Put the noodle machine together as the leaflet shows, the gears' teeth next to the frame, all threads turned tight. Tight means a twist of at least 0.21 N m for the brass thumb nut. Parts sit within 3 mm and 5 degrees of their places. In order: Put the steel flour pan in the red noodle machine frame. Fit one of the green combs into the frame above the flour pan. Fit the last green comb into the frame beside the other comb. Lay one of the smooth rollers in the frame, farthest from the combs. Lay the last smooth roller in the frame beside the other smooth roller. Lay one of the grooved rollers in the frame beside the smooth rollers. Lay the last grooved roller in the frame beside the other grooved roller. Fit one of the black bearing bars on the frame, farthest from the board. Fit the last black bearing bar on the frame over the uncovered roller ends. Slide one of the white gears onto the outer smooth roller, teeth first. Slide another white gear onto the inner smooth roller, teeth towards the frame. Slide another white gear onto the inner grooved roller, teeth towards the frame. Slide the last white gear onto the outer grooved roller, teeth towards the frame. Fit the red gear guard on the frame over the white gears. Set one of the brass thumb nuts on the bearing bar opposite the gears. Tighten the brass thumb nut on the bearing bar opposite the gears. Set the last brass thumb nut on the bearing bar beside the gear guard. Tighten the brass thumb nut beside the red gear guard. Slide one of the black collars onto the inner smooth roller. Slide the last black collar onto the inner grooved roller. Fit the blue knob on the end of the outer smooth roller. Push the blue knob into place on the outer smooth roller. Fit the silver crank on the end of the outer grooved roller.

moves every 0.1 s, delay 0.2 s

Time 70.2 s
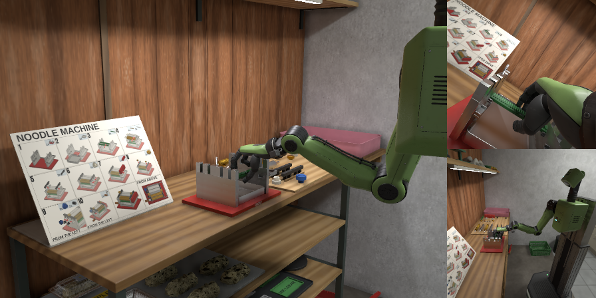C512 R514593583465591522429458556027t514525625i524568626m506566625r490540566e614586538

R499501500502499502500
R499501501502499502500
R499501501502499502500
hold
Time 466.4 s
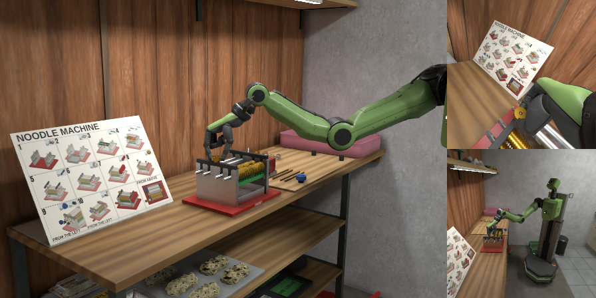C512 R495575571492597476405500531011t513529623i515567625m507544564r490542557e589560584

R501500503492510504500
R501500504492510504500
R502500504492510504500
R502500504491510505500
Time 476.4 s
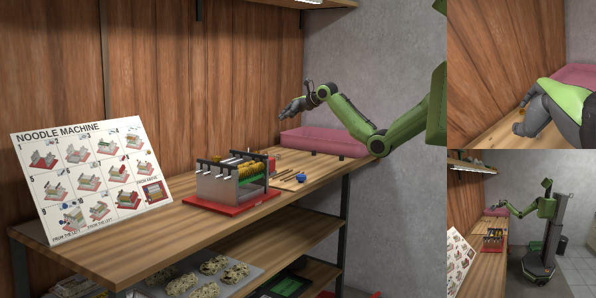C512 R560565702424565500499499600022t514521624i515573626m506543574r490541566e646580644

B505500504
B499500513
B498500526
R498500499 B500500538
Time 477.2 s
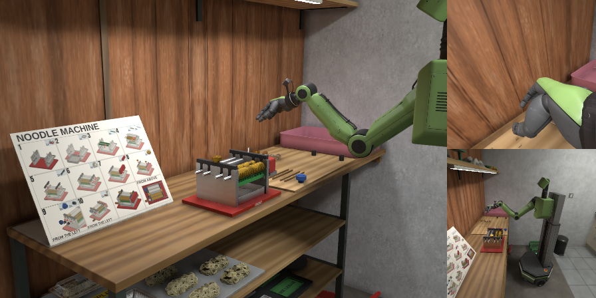C512 R534565691425565490486499599022t514521624i515573626m506543574r490541566e628580645

R499500500 B500500576
B500500579
B500500580
B500500579
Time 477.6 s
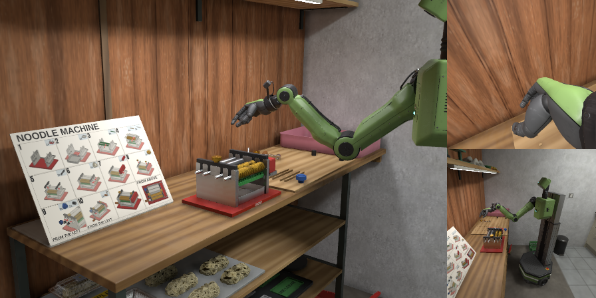C512 R512565663428565476468499595022t514521624i515573626m506543574r490541566e611580634

B500500574
B500500568
B500500561
B500500552
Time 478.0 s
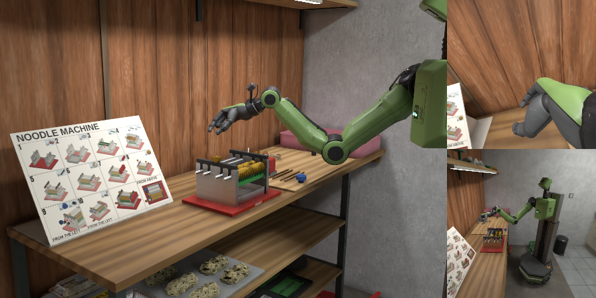C512 R493565624435565460447499585022t514521624i515573626m506543574r490541566e596580619

R501500500 B500500542
B500500530
R501500501 B500500518
hold
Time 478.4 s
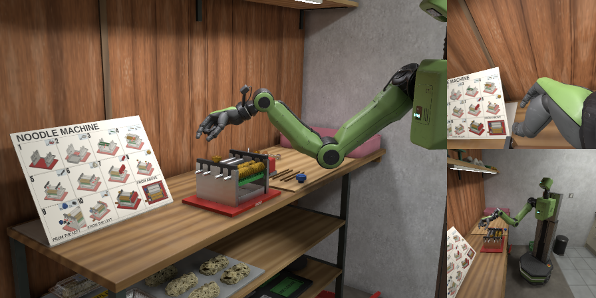C512 R484565593443565450433499574022t514521624i515573626m506543574r490541566e587580606

R500500501
hold
hold
hold
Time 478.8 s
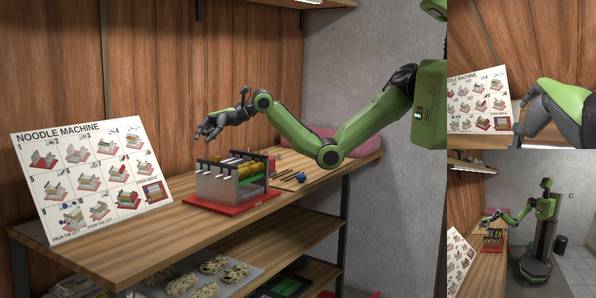C512 R484565589444565449432499573022t514521624i515573626m506543574r490541566e586580603

R498504514502502496500t500498501i500501500
R497509529505504491500
R497512545507507486500t501499500i500501500
R499512555507508483500
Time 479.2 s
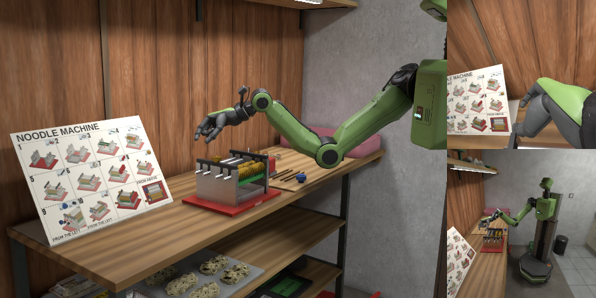C512 R483566593445568451434500575023t514520625i515573626m506543574r490541566e586580605

R503511567508510481500
R509509577507512479500
R516506582506513479500
R521504582504513480500
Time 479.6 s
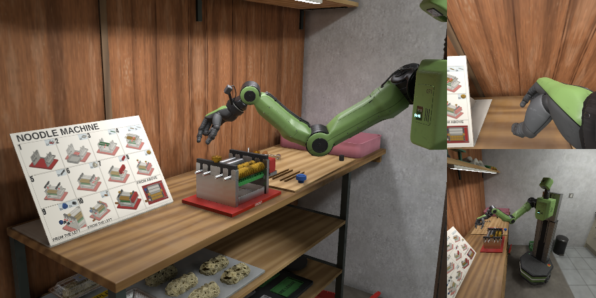C512 R484572618460585466445507583024t515520624i515574626m506543574r490541566e581571615

R527502582503513481500
R532500580502513482500
R537500579501513484500
R540500577500512486500
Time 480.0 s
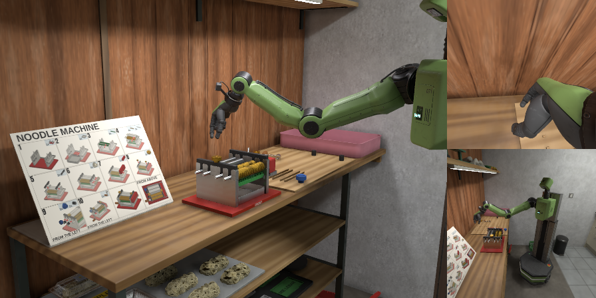C512 R492574649479595476462515591024t515520624i515574626m506543574r490541566e578559630

R542502576500511488500
R543503574501510490500
R544505573502508493500
R542507570504507495500
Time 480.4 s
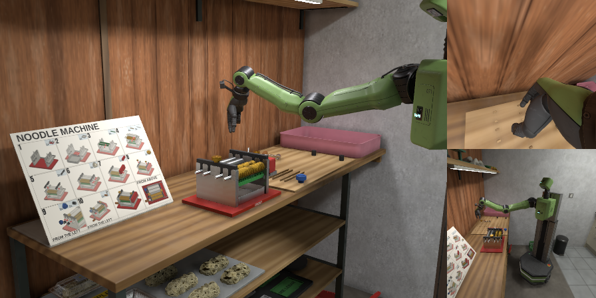C512 R511574685497597478485521597024t515520624i515574626m506543574r490541566e581548644

R538509565505504497500
R534509559507502498500
R527507550508501500500
R521506542508500501500
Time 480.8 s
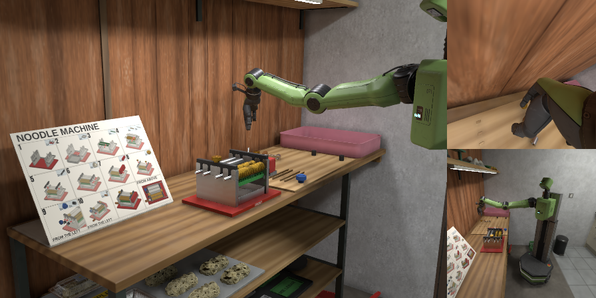C512 R528577715502598483495517598024t515520624i515574626m506543574r490541566e588541656

R516504533507499501500
R512503524506499500500
R507501513
R502500504
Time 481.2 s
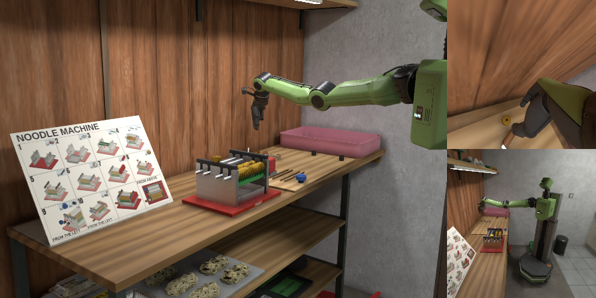C512 R537580732501600493494507600024t515520624i515574626m506543574r490541566e594539662

hold
hold
R499500500500500500500
hold
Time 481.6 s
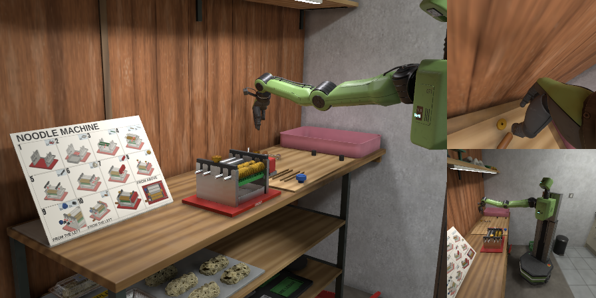C512 R538580734501600495494505600024t515520624i515574626m506543574r490541566e595539663

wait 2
R499512499501501500500
R499526500502502500500
R499536500503501500500
R499538500503500500500
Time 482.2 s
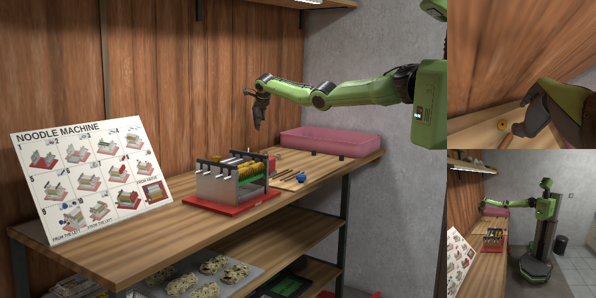C512 R538580734500600495494505600024t515520624i515574626m506543574r490541566e595539663

R499535499503499500500
R500530500502498500500
R500526500501497501500
R500523500500496500500
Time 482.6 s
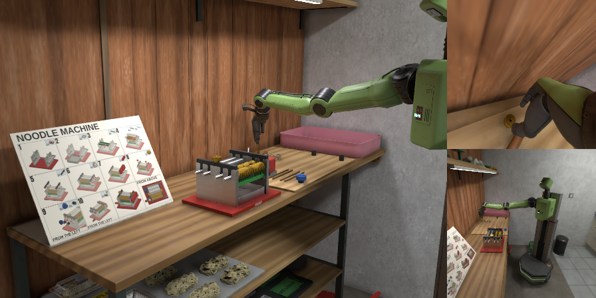C512 R537597734501600499495501600024t515520624i515574626m506543574r490541566e595546661

R499517500500496500500
R499512500500497500500
R500506500500498500500e499499498
hold
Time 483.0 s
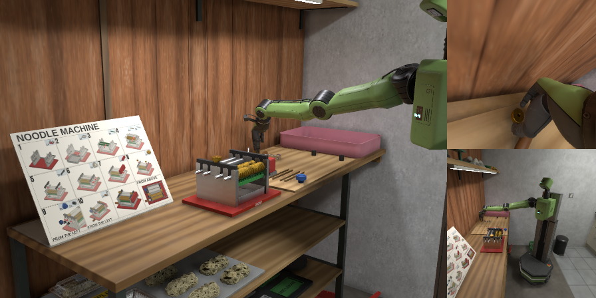C512 R537606734501600500490500599024t515520624i515574626m506543574r490541566e594547660

R500499500
Rt500504500i500494500
Rt500505500
Ri500493499
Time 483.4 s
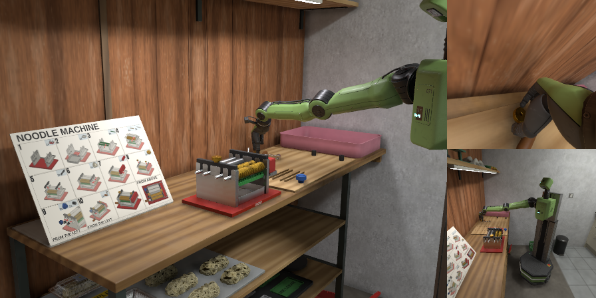C512 R537608734500600500487500599024t515520624i515574626m506543574r490541566e594547660

Rt500504500i500493499
Rt500504500i500494500
Rt500499500i499500500
Rt500505499i501495499m500501499
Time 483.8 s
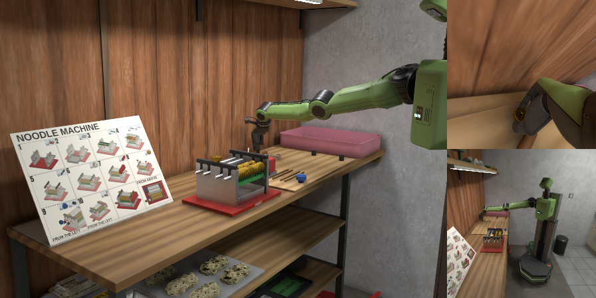C512 R537609734500600500488500599015t515525624i515567625m506543574r490541566e594547660

Rt501510498i502490497m500500497r500500497
Rt501514496i502487496
Rm500500497r500500497
Rt501515496i501486496m500500497r500500497
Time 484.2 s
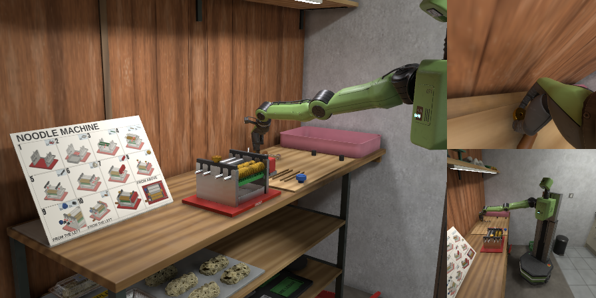C512 R537609734500600500488500599014t515526624i516565625m506543572r490541564e594547660

Rm500500497
Rm500500497r500500497
Rt501514497m500500497
Rm500500497r500501497
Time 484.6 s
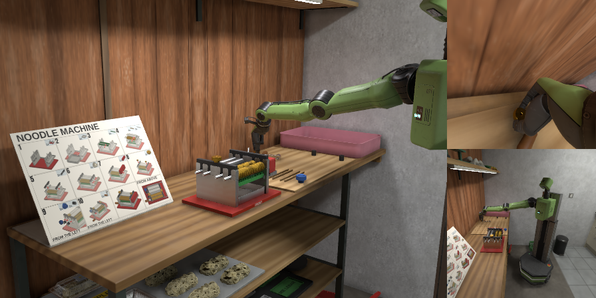C512 R537609734500600500488500599013t515526624i515565625m506543569r490541560e594547660

hold
R500499500m500500497r500501498
hold
Rm500501498r499501499
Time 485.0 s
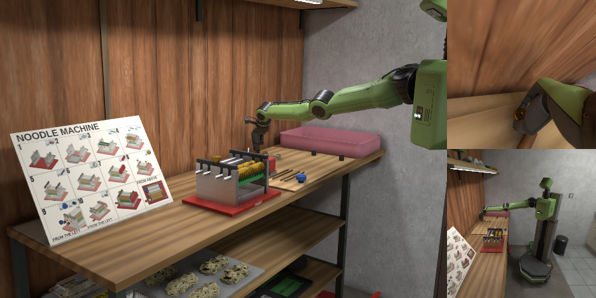C512 R537609734500600500488500599013t515526624i515565625m506543565r490541557e594547660

hold
hold
R500487500500503500500
R500473500500506500500
R500461500500506500500
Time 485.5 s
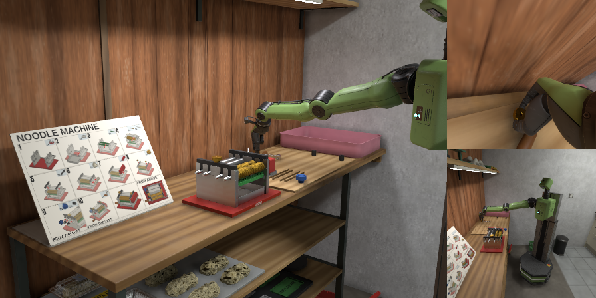C512 R537608734500600500488500599014t515526624i515565625m506544563r489543556e594547660

R500456499500504500500
R500456499500502500500
R500461499
R501469499
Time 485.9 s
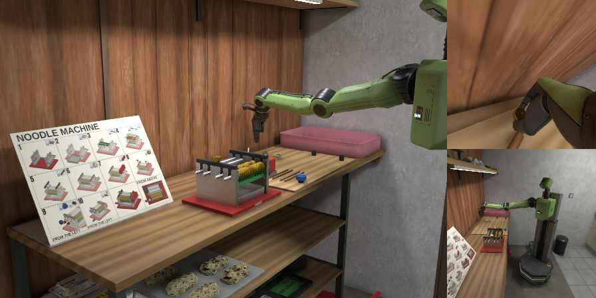C512 R537592734500600500495500600014t515526624i515565625m506544563r489543556e596545662

R500476499500499500500
R500486500
R500495500
hold
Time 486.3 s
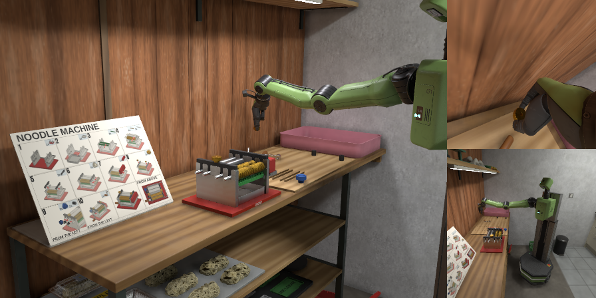C512 R537580734500600500495500600014t515526624i515565625m506544563r489543556e597542663

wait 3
R500496500e500497500
R500490500e500490500
R500482500e500483500
R501477499e500479500
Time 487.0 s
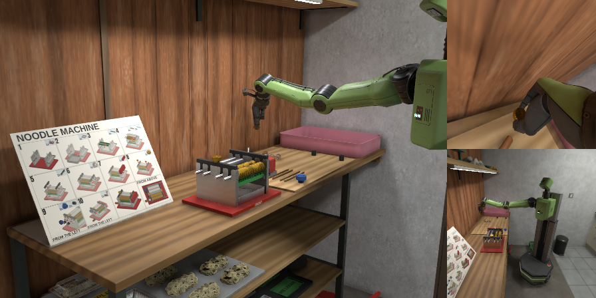C512 R537579734500600500495500600014t515526624i515565625m506544563r489543556e597542663

R500472499e500477501
R500473500e500477501
R500476500e500478500
R500479500e500479500
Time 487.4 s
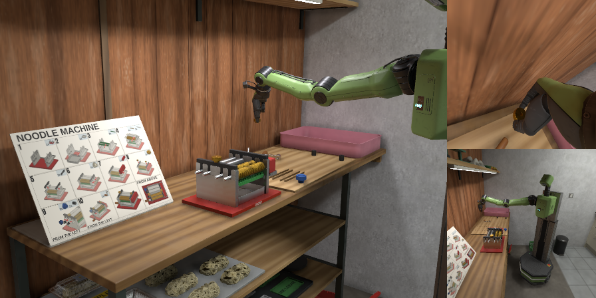C512 R537570734500600500495500600014t515526624i515565625m506544563r489543556e597533664

R500477500e500479500
R500479499e500480500
R500479499e500480500
R500480500e500480500
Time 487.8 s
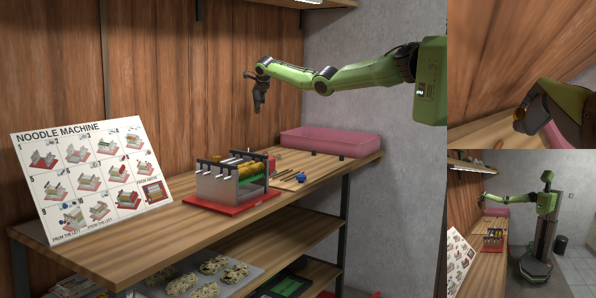C512 R537560734500600500495500600014t515526624i515565625m506544563r489543556e597524664

R500479500e500479500
R500478500e500479500
R500479499e500479500
R500483499e500480499
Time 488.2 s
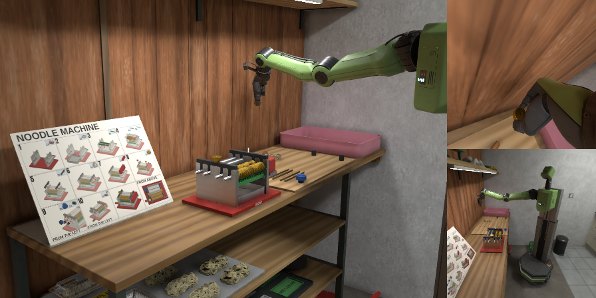C512 R537552734500600500495500600014t515526624i515565625m506544563r489543556e597515664

R500489500e500485499
R500495500
hold
hold
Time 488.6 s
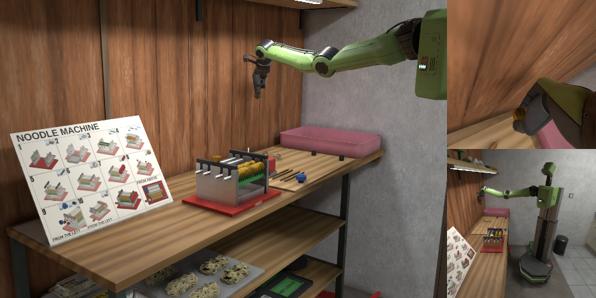C512 R537545734500600500495500600014t515526624i515565625m506544563r489543556e597507663

hold
hold
R489501488500495499500
R477505474501490498500
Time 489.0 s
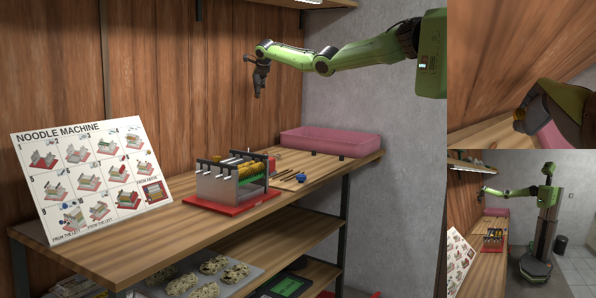C512 R537545734500600500495500600014t515526624i515565625m506544563r489543556e597507663

R466509459501485496500
R461512448500482495500
R457514436500478495500
R457516427500476495500
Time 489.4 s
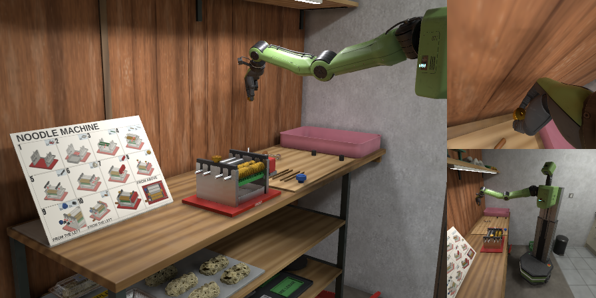C512 R527547722504600501479500598014t515526624i515565625m506544563r489543556e594511660

R461516420500475496500
R465516417499475496500
R471515414499475497500
R476514412499475498500
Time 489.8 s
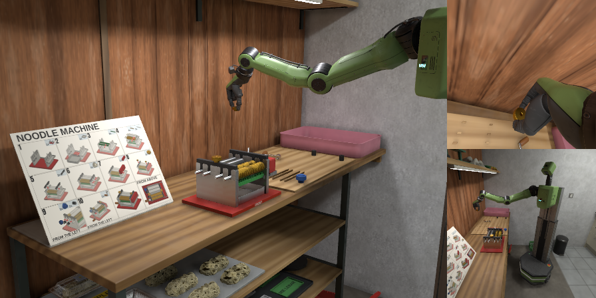C512 R510554691510599504446502584014t515526624i515565625m506544563r489543556e589522649

R483513411498474498500
R488511409498474498500
R495508408498475499500
R501506407497475500500
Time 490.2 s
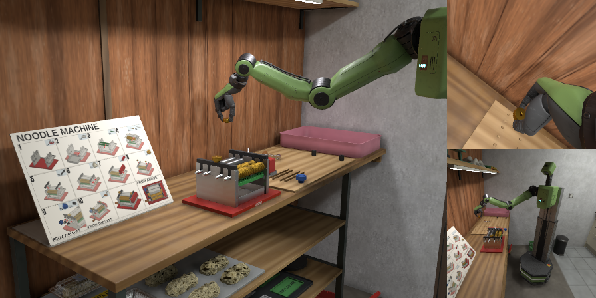C512 R502560654512599507419506559013t515526624i515565625m506544563r489543556e586534634

R507502408496475501500
R512499410496476502500
R517496416496477503500
R520494425496479503500
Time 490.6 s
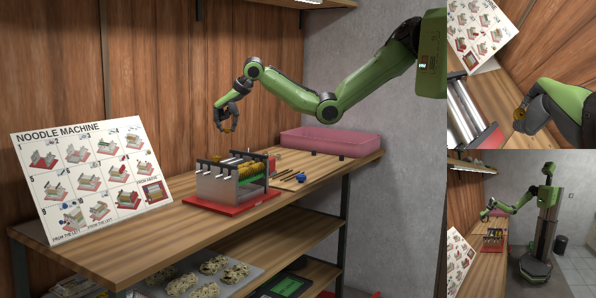C512 R504562616508599507403506525013t515526624i515565625m506544563r489543556e588544617

R521492438496483503500
R520491448496486502500
R517492460497489502500
R513493471497492502500
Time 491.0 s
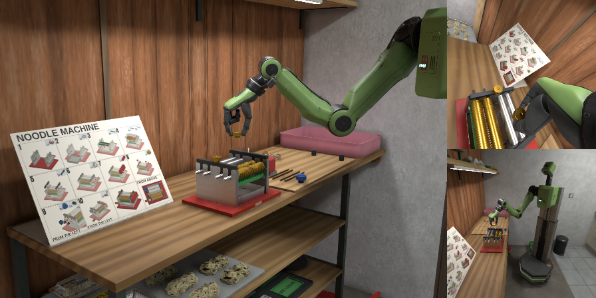C512 R512560587502600503400502497013t515526624i515565625m506544563r489543556e593552600

R508496484498496501500
R503498493
hold
hold
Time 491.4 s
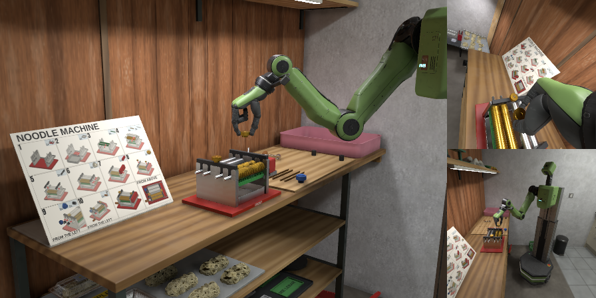C512 R516557577500600500401500487013t515526624i515565625m506544563r489543556e596554592

hold
hold
B500500495
B500500481
R500500501 B500500462
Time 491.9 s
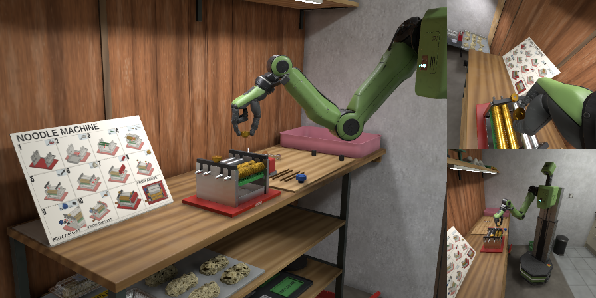C512 R516557577500600500401500487013t515526624i515565625m506544563r489543556e596554592

B500500449
R501500502 B500500447
B500500456
B500500474
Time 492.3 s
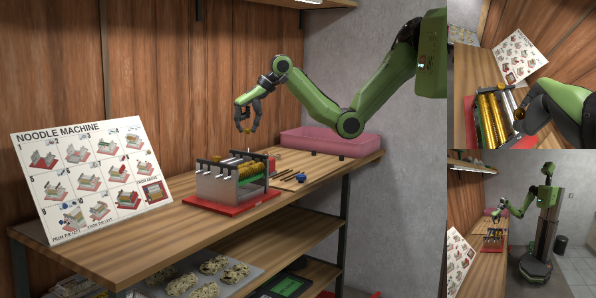C512 R519557595500600500400500498013t515526624i515565625m506544563r489543556e599554599

hold
R499499498
hold
hold
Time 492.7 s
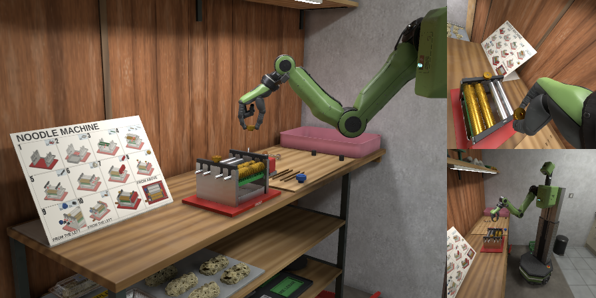C512 R522558605500600500400500505013t515526624i515565625m506544563r489543556e603554605

hold
hold
hold
hold
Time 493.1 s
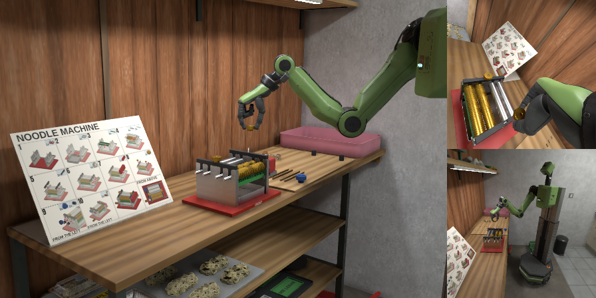C512 R522557604500600500400500505013t515526624i515565625m506544563r489543556e603554604

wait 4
R500500500
hold
hold
R499510499
R498519498500499499500
R498521498
R498517499500499499500
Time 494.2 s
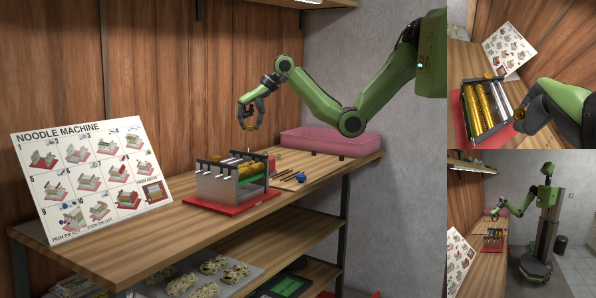C512 R522559604500600500400500505013t515526624i515565625m506544563r489543556e604555605

R499510499
hold
hold
hold
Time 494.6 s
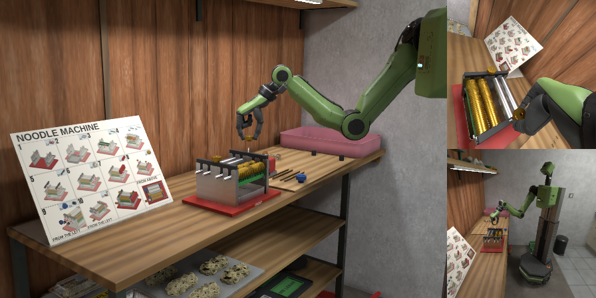C512 R521566604502600500400502503013t515526624i515565625m506544563r489543556e606556604

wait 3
R500505500501499500500
R500510500
R500511500501499501500
R500509500
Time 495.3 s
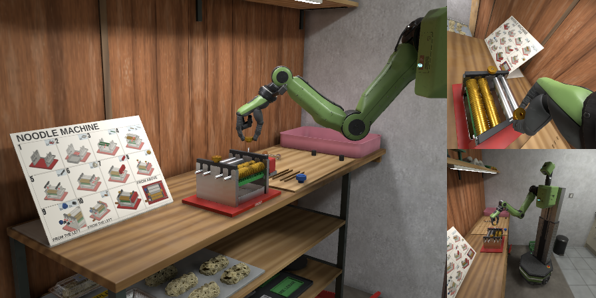C512 R521568604502600500400502502013t515526624i515565625m506544563r489543556e606557604

R500505499
hold
hold
hold
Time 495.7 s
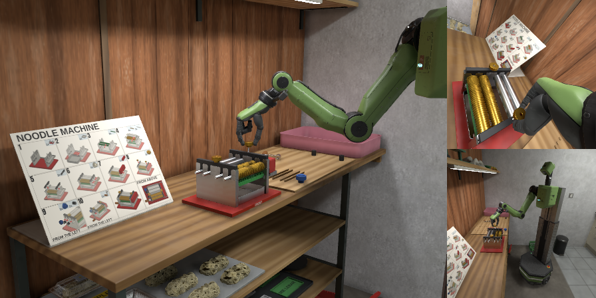C512 R521571603500600501400500502013t515526624i515565625m506544563r489543556e608558604

R500501500
R500503500
R500505500500500499500
R500506500
R500506500
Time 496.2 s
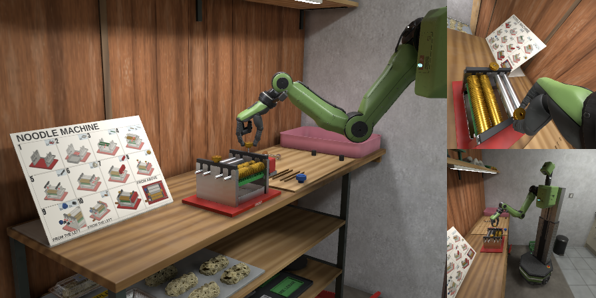C512 R521572603501600501400501502013t515526624i515565625m506544563r489543556e608558604

R500506500500501500500
R500505500
hold
hold
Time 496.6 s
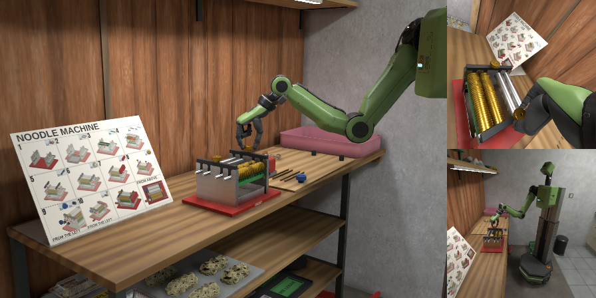C512 R521574603501600501400501502013t515526624i515565625m506544563r489543556e609559604

R501500501497504500500
R501500502494509501500t502526491i505474490m500500501r500500501
R501500502492512501500t504541481i508460479m500500502
R501499502492513502500t506547474i508455471m500500501
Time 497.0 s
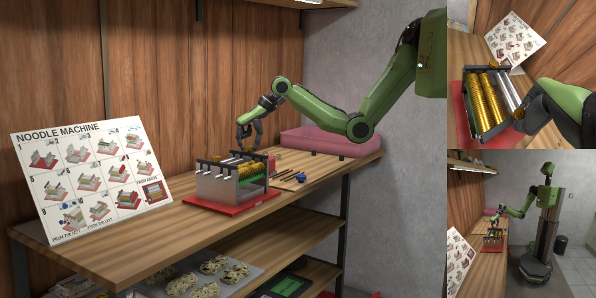C512 R521575603501600498400501506013t515527624i515565625m506544563r489543556e609559604

R501500501492513502500t508547474i506454470r500500499
R501500502492512502500t510547474m500501499
R500499503493511502500
R499499503494508502500t508535484i506461481m500500499
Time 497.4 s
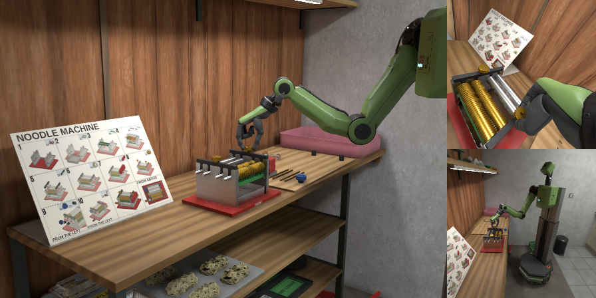C512 R521575603497599486403501524011t512530623i516566625m506544564r489543556e611560605

R499499502497505501500t502513496i502485496m500499500
Rt499500500i500501500m500499501
Rt499499500i500502500
R500500501t499498500i499504500
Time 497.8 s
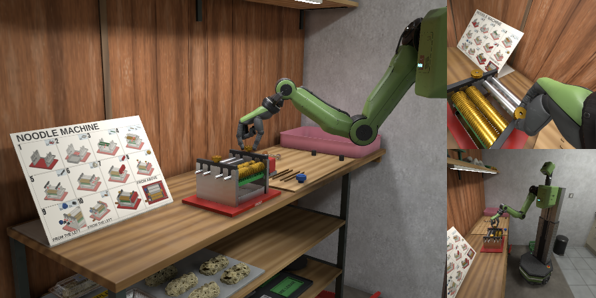C512 R521575604493598480406501534012t512528624i517566625m506545563r489543556e613561606

Ri500503500
hold
Rt500499499i500499500
Ri500498500
